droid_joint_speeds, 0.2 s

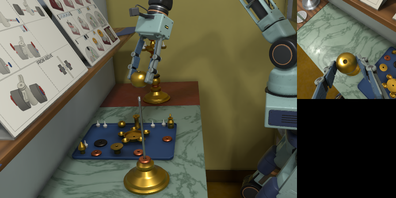R joints 31 38 88 101 -35 51 -7, 459 351 366, 18 46 -87, 94 -35 0, 56. Torso joints 364. Base. Camera 111 1185 630, 34 -87 -36, -94 -34 -7

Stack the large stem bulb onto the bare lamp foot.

[-0.23, -0.02, -0.14, -0.09, -0.02, -0.02, 0.08, 0.66, 0.000, 0.000, 0.000, 0.00]
